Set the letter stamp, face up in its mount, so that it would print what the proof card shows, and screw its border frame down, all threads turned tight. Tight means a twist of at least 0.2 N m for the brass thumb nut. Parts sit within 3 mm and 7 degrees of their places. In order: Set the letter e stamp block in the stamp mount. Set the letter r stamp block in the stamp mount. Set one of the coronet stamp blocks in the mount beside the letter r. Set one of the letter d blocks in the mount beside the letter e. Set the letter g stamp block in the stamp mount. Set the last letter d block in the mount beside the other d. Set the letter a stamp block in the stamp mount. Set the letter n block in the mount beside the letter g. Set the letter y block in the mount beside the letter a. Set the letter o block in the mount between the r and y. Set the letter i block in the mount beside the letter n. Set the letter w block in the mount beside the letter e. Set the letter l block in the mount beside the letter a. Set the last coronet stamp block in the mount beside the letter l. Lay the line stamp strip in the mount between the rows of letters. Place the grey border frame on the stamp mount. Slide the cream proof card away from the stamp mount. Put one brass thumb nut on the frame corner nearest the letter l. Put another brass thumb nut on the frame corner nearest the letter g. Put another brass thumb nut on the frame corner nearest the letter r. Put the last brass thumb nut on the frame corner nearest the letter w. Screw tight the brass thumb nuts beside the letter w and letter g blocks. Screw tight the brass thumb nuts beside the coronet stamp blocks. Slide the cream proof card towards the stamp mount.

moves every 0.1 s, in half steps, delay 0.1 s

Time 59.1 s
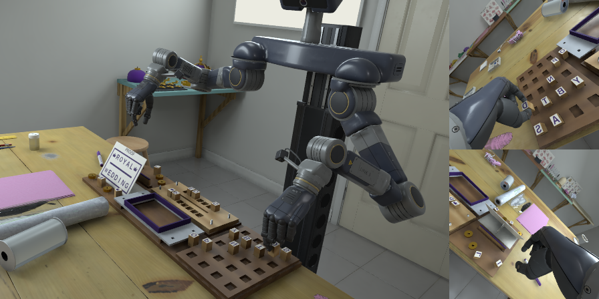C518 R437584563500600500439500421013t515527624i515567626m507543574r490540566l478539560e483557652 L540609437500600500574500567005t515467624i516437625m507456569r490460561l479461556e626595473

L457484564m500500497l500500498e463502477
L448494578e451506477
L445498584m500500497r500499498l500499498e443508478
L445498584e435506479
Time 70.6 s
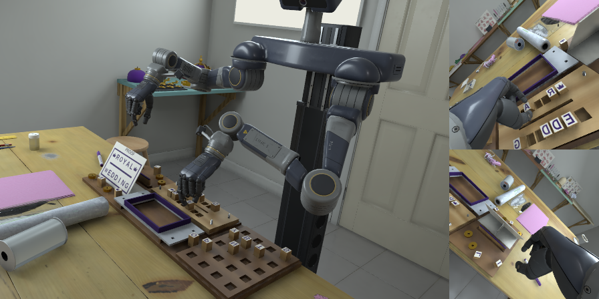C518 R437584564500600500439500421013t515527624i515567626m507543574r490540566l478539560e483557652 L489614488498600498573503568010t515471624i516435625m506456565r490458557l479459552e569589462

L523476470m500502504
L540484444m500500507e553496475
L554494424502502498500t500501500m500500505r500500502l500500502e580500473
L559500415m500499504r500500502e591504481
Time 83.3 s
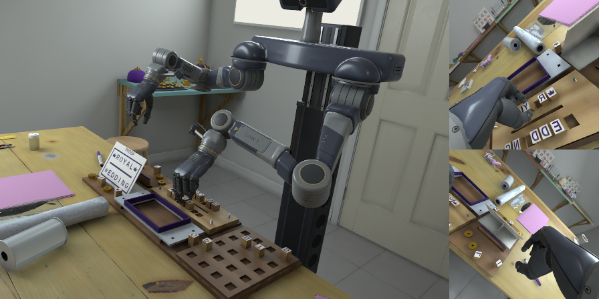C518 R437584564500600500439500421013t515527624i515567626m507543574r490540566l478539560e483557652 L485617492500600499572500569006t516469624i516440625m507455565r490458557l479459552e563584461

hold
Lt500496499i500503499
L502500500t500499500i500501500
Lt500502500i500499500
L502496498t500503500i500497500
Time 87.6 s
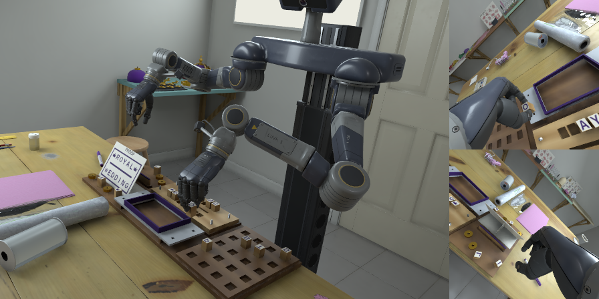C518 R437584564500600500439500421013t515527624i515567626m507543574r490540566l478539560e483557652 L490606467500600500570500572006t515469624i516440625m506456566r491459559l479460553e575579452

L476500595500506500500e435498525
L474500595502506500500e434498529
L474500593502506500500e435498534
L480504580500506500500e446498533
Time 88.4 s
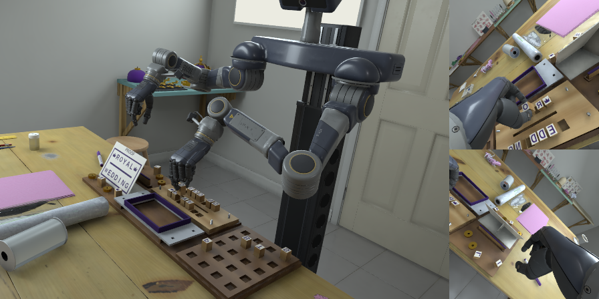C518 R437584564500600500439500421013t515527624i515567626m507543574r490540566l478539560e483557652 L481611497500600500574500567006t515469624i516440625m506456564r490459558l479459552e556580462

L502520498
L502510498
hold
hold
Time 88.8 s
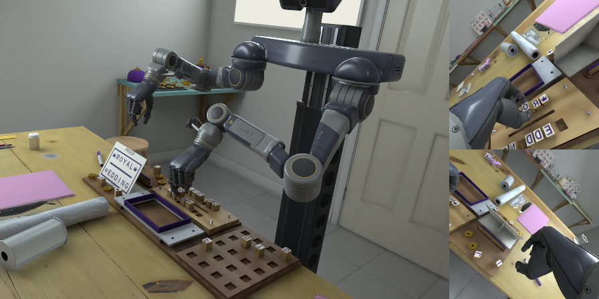C518 R437584564500600500439500421013t515527624i515567626m507543574r490540566l478539560e483557652 L481613496500600500574500567006t515469624i516440625m506456564r490459558l479459552e557581463

hold
L502504500496500501500
L502506500493498503500
L502508500495498503500
L502510500
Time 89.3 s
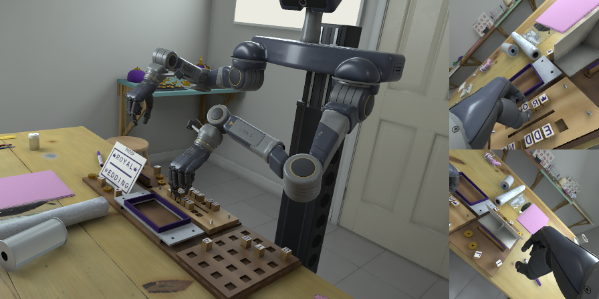C518 R437584564500600500439500421013t515527624i515567626m507543574r490540566l478539560e483557652 L481615496499600497573503568006t515469624i516440625m506456564r490459558l479459552e557582463

L502510498
L502508498
L502504500
L502502500
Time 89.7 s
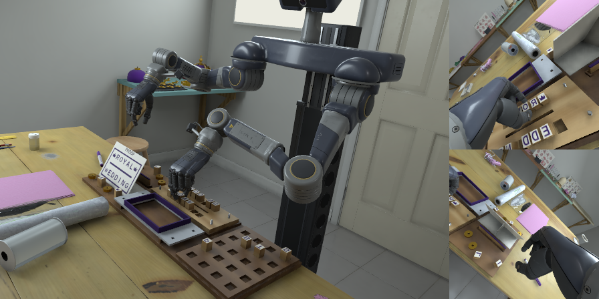C518 R437584563500600500439500421013t515527624i515567626m507543574r490540566l478539560e483557652 L481617496499600497573503568006t515469624i516440625m506456564r490459558l479459552e558583463

hold
L502500500
hold
hold
R504506499500522502500 Lt501495499i501504499r500499499
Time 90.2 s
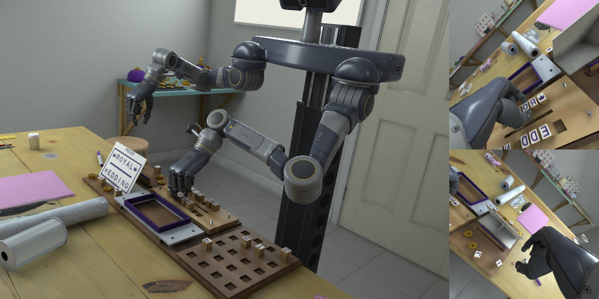C518 R437584564500600500439500421013t515527624i515567626m507543574r490540566l478539560e483557652 L481617496499600497573503568006t515469624i516440625m506456564r490459558l479459552e558583464

R509518497500546502500 L502500500t500498500i500501500r500499500
R511534494500562500500 Lt500501500i500499500r500501500
R511546494500566500500 L504496499t500502500i500498500r500501500
R509552495500546500500e483518483 L502486498t500504500i500497500
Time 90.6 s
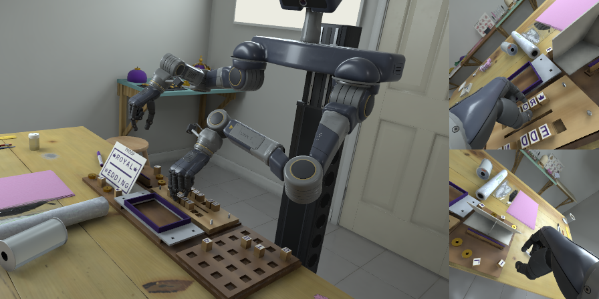C518 R438591563500600500412500453013t515527624i515567626m507543574r490540566l478539560e480558650 L481617496499600497573503568008t515470624i516438626m506456564r490459558l479459552e558583464

R504554499500522500500e497524491 L504472499500502500500
R504556501500508500500e509530495 L516454491500508500500t500501500i499496500m500500502r500500502l500500502e503480480
R504556501e514530498 L528438476500512500500r500502503l500501502e522474467
R504554499e514528498 L547434461500522500500m500501507r500501505l500501505e548478456
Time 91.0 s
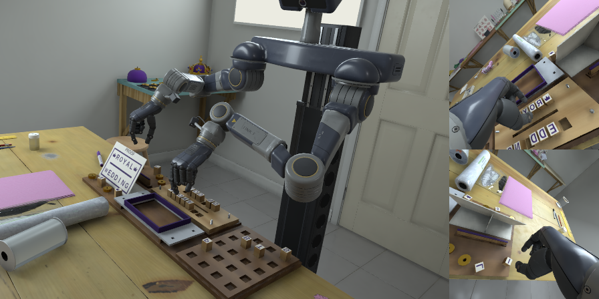C518 R439604563501600500408500462013t515527624i515567626m507543574r490540566l478539560e482564649 L484608494498600497577503564012t515472624i515434626m506456566r490460559l478459554e559579460

R502550498e514526498 L561440450500530500500m500500505r500500504l500500503e578484448
R502536500 L569446441502534498500m500500504r500499503l500500503e596488450
R502522500 L573450440502536498500m500499503r500499503e606490459
R504510501 L573452440500536498500r500500502l500500502e611490468
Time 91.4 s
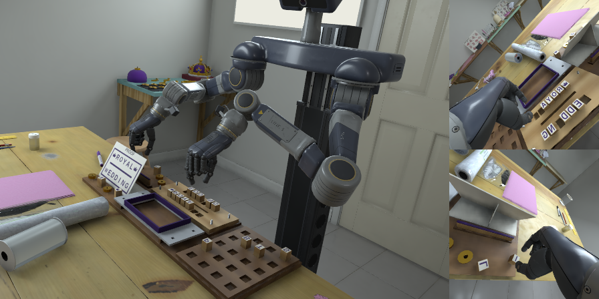C518 R439613562501600500408500462013t515527624i515567626m507543574r490540566l478539560e484569649 L498596482498600498590503543013t515472624i515433626m507456571r490459564l478460557e580576449

R502502500 L573452440500536498500m500500502r500500502e609490482
L573456440502538498500m500500502e607492492
L574462438502538500500l501501501
L576472434500538500500
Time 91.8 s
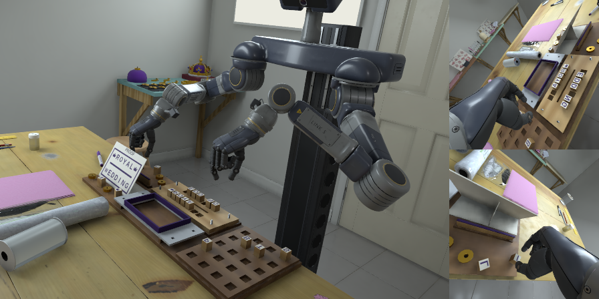C518 R439613562500600500408500462013t515527624i515567626m507543574r490540566l478539560e484569649 L514586468498600499599502517013t515472624i515433626m507456574r490460566l478460559e603575447

L579482432500540498500t500501500
L581490433500542498500
L581496433500542498500
L581500433500542498500e548498518
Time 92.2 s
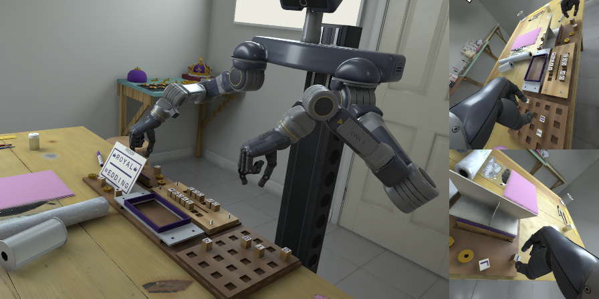C518 R439613562500600500408500462013t515527624i515567626m507543574r490540566l478539560e484569649 L531584453498600500599502486013t515473624i515433626m507456574r490460566l479461559e620577453

L580500435500542498500e539490511
L578500436498540498500e528484505
L573500440498536498500
L555500453500528498500
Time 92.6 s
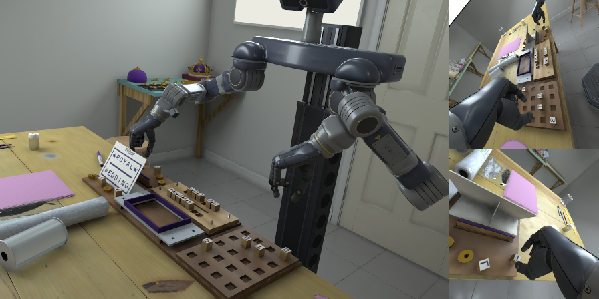C518 R439613562500600500408500462013t515527624i515567626m507543574r490540566l478539560e484569649 L549584438499600500590501456014t515473624i515433626m507456574r490460566l479461559e627575455

L535498472500520498500e511478494
L516498489e511478494
L507500497
R502498502
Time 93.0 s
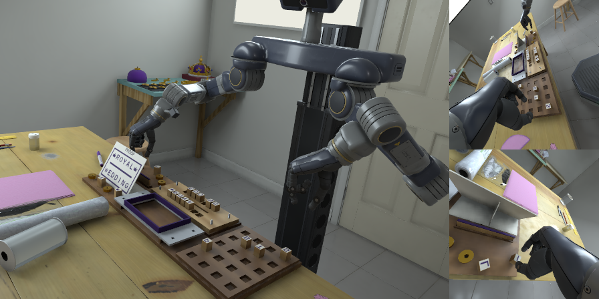C518 R439613562500600500408500462013t515527624i515567626m507543574r490540566l478539560e484569649 L553584435500600500587500450014t515473624i515433626m507456574r490460566l479461559e629571454

hold
hold
hold
R500500502
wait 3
R502508502
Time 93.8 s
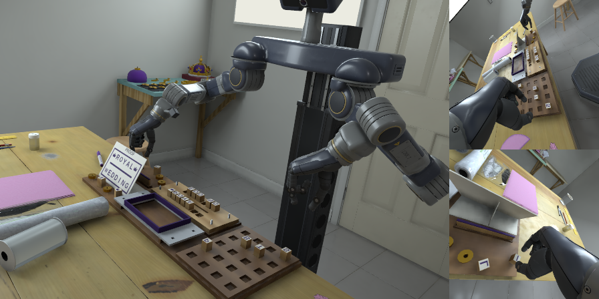C518 R439613562500600500408500462013t515527624i515567626m507543574r490540566l478539560e484569649 L552584435500600500587500450014t515473624i515433626m507456574r490460566l479461559e629571454

R502516500
R502522500
R502524500t500504500i501494500
R500520502t500505500i501493500
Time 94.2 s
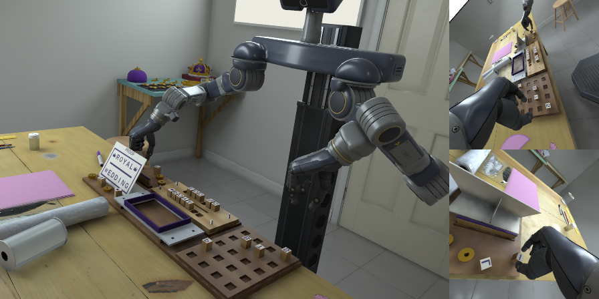C518 R439618562500600500408500462012t515528624i515566626m507543574r490540566l478539560e486571648 L552584435500600500587500450014t515473624i515433626m507456574r490460566l479461559e629571454

R500512502
R502506502t500501500i500496499
Rt500505499i500493498m500500499r500500499l501500499
Rt501507498i501492497m500500497r500500497l501500497
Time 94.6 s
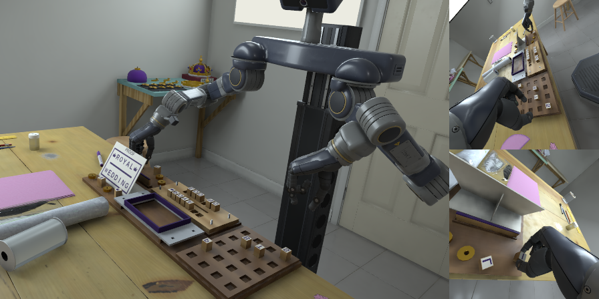C518 R439619562500600500408500462006t515530625i516560626m507543574r490540566l479539559e487572648 L552584435500600500587500450014t515473624i515433626m507456574r490460566l479461559e629571454

R500496500t500509498i501492498
R500484500t501509498m500500497r500500497
R502468500m500500497r500500497l500500498
R506454499t501507498m500500497l500500498e482476499
